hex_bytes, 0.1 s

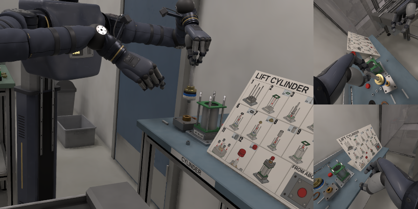R 16 222 1054, 48 71 52, 73 0 -68, 18, tips 15 24 124, 15 70 125, 6 43 74, -10 40 66, -21 39 59. L 148 173 1273, 4 100 -8, -45 9 89, 7, tips 15 -35 124, 24 -56 125, 6 -58 125, -10 -43 56, -22 -42 51. Base. Camera 427, 2 26 97, 100 -9 0

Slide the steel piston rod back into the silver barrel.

800800800800800800D018008008008008008008008008008008008008008008007F079672C800800800FFF800800800800800800800800800800800800800800800800800800
